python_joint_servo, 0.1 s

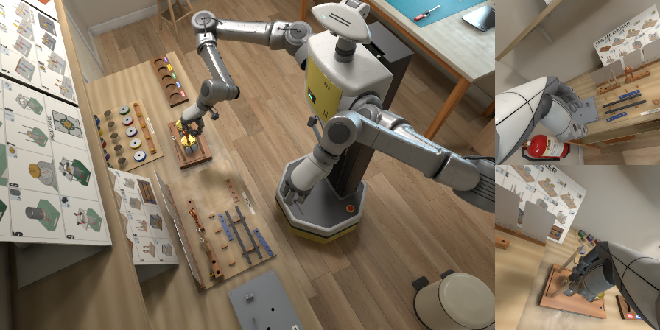R joints 80 58 -79 130 52 -92 109, 603 -151 1034, 0 1 -100, 95 -32 0, 1, tips 17 41 134, 25 56 134, 6 63 135, -12 47 60. L joints 47 114 -8 144 99 -82 75, 426 363 1254, 0 -1 -100, -96 -26 0, 35, tips 14 -25 134, 26 -77 136, 7 -77 135, -11 -43 71. Torso joints 726. Base. Camera 657 691 2061, -15 -50 -85, -91 41 -8
right.servo_j([1.395, 1.016, -1.376, 2.274, 0.907, -1.612, 1.903])
right.gripper.move(0.001)
right.move_thumb(0.017, 0.041, 0.134)
right.move_index(0.025, 0.056, 0.134)
right.move_middle(0.006, 0.063, 0.135)
right.move_ring(-0.012, 0.047, 0.060)
left.servo_j([0.823, 1.996, -0.148, 2.519, 1.734, -1.432, 1.311])
left.gripper.move(0.035)
left.move_thumb(0.014, -0.025, 0.134)
left.move_index(0.026, -0.077, 0.136)
left.move_middle(0.007, -0.077, 0.135)
left.move_ring(-0.011, -0.043, 0.071)
torso.move(0.726)
base.move(0.000, 0.000, 0.000)

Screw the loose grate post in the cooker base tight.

right.servo_j([1.396, 1.023, -1.375, 2.271, 0.914, -1.613, 1.896])
right.gripper.move(0.002)
right.move_middle(0.007, 0.063, 0.135)
right.move_ring(-0.011, 0.046, 0.060)
left.servo_j([0.821, 1.988, -0.140, 2.520, 1.733, -1.441, 1.315])
left.move_index(0.026, -0.076, 0.136)
